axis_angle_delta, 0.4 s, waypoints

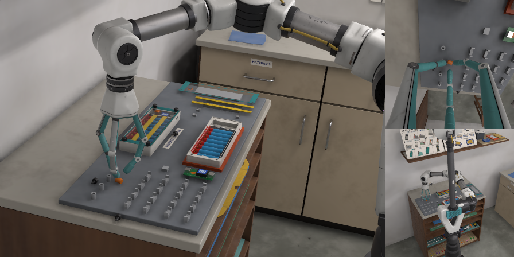R 634 38 47, 0 0 -100, -94 33 0, 22, tips 0 -17 199, 15 9 199, -15 9 199. Base. Camera 109 1169 757, 27 -86 -43, -94 -33 7

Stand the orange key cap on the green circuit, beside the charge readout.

position: 1.0 -0.4 -1.7; rotation: -0.41 0.02 -0.91 0.7; gripper: 2.2; thumb: 0.0 0.0 0.0; index: 0.0 0.0 0.0; middle: 0.0 0.0 -0.1
base: 0.0 0.0 0.0
